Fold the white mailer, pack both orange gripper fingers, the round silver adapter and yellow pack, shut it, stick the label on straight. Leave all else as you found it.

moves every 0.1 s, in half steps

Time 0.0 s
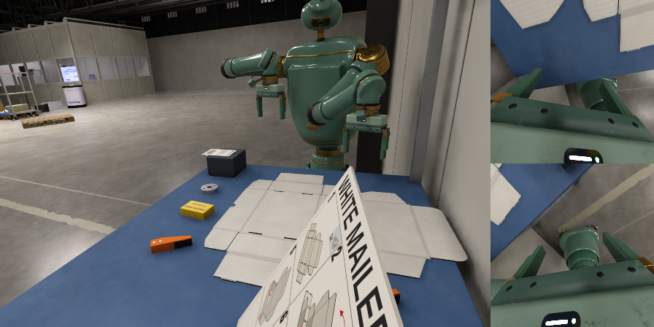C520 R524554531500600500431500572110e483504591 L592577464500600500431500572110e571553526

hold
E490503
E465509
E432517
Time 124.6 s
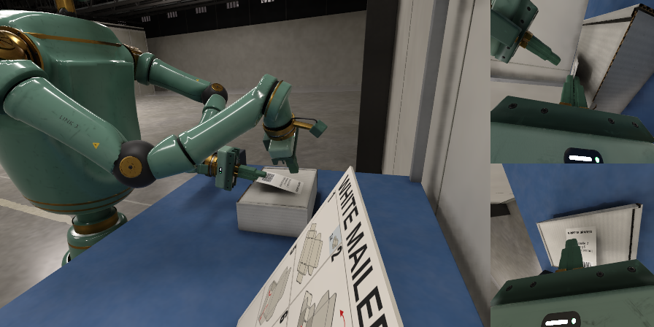C520 R527567411527587542475548416000e445544374 L509572418594518470483598505000e472526495

R492538503 L492522503
R494542503 L494512501
R496548501
R498542500
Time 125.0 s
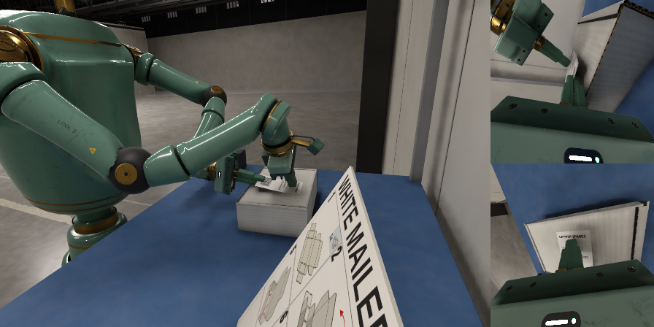C520 R526577412527587542475548416000e443547374 L509575418594518470483598505000e471528495

R498530500
R498518498
R498516498
hold
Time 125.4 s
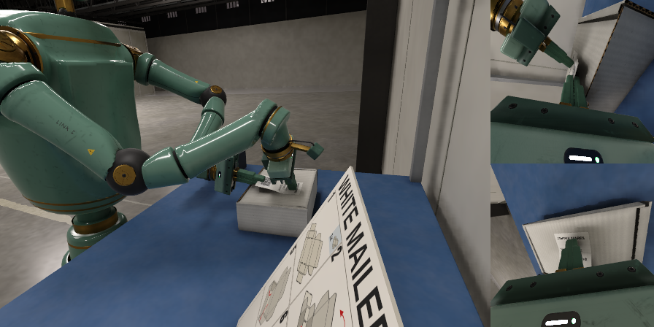C520 R526578412528586542476549416000e442548374 L509575418594518470483598505000e471528495

hold
L498496502500500500510
L494494503500500500508
L479492509
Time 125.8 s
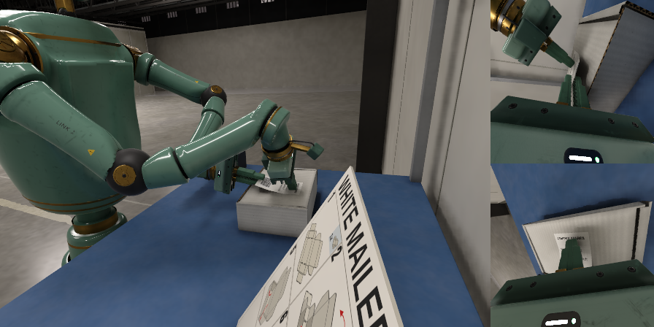C520 R526578412528586542476549416000e442548374 L508574418594518470483598505006e471528495

L462490515
L446482533e493514535
R498512500 L441472554500500502500e493508555
R496498501 L456464582503500510500e499484585
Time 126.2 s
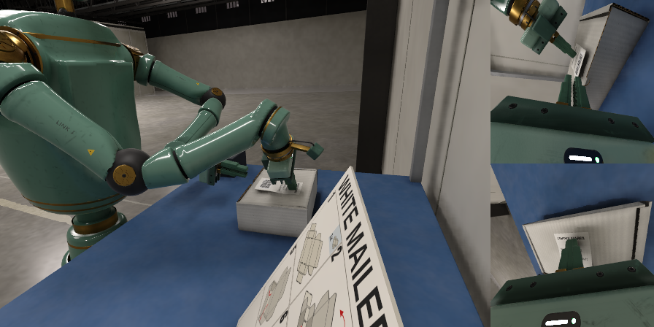C520 R526578412528586542476549416000e442548374 L496570427593520469481598506006e470530503

R490486503 L479460602506500515500e503456602
R465484513 L492462594506498515500e502446595
R442490520 L497472571504498514500e499454571
R451504514 L499484538e499472538
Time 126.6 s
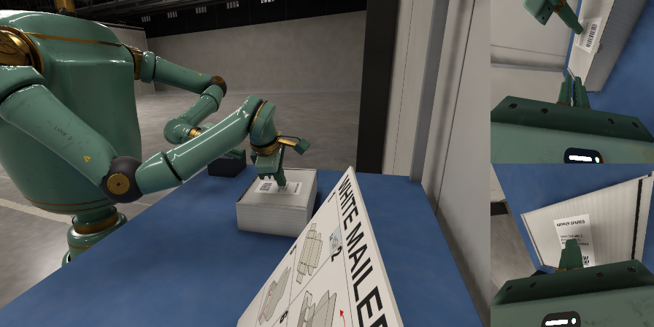C520 R518576414528587542475548416000e438552375 L494563444590531470471595509006e470521522

R478516505 Le500490514
R496520501
R498514500 L500500500
R496498501
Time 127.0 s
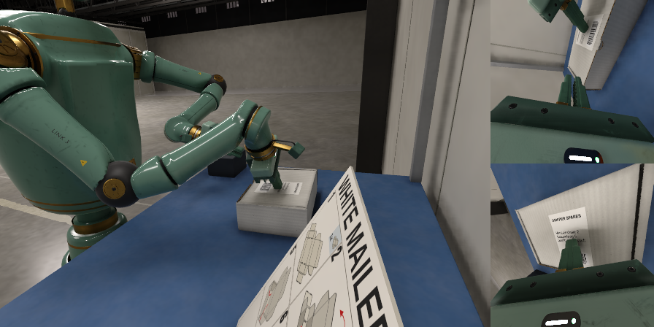C520 R517578414528586542476549416000e435554374 L494563445590531471471595509006e470519523

R490486503
R465484513
R442490520
R453506514
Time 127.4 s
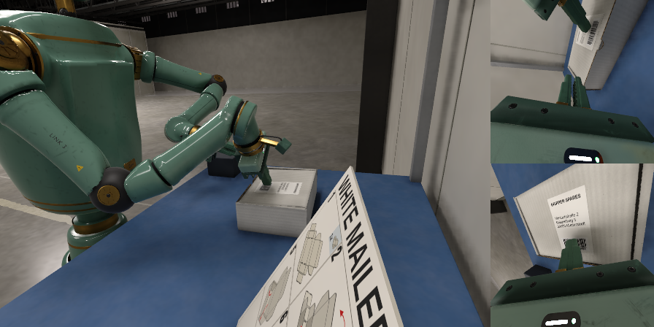C520 R509576417528587541475548416000e431557375 L494563445591531471471595509006e470519523

R481516507
R496520503
R498518500
R498512500
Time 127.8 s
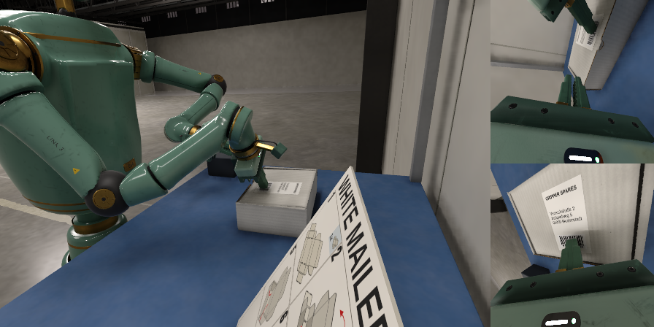C520 R508578417528586542476549416000e429559375 L494562445591531471471595509006e470519523

hold
hold
hold
R496478497 L500500500500500500538
R491448489
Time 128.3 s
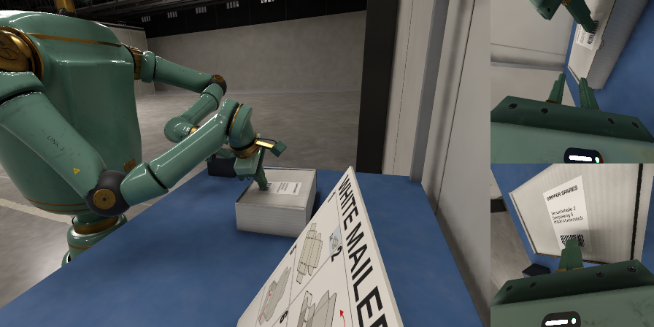C520 R508575417528587542475548416000e429559375 L495563445590531471471595509042e470520523

R477436463
R461444435
R451456418e478506442
R448460412500500500540e474502429
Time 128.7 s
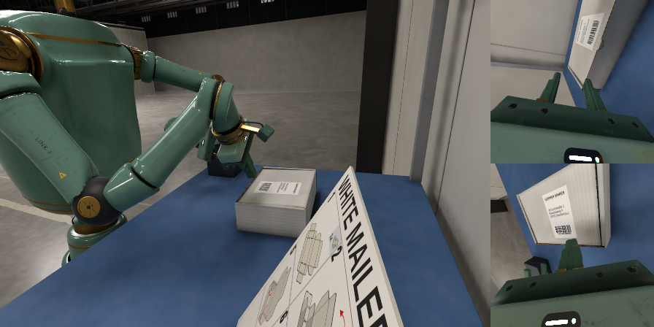C520 R499564403528586542476548416000e428559366 L494563445590531471471595509044e470519523

R448462412500500500540e472494413
R448462412500498502532e473484405
R456468427e475482419
R467478446e480484440
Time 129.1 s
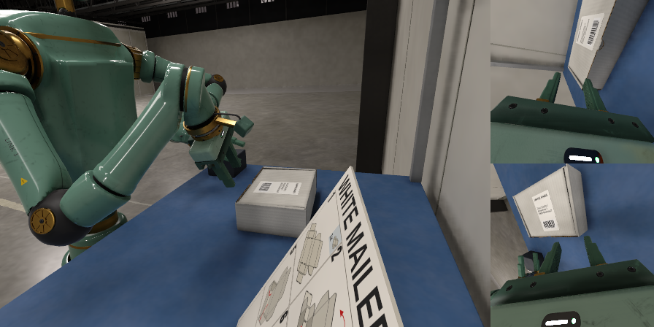C520 R490557387528586542476548416044e422557349 L494563445590531471471595509044e470519523

R482488472
hold
hold
hold
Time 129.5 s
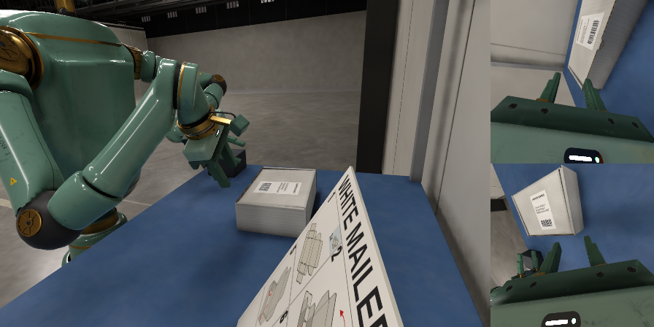C520 R489557385527587542476548416044e420556345 L494563445590531471471595509044e470519523

hold
hold
hold
hold
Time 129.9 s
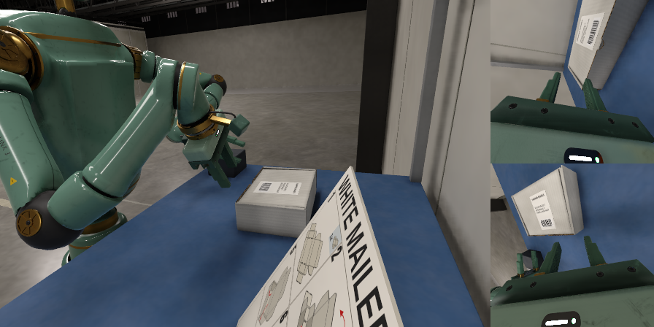C520 R489557385527587542476548416044e420555345 L494563445590531471471595509044e470519523

hold
hold
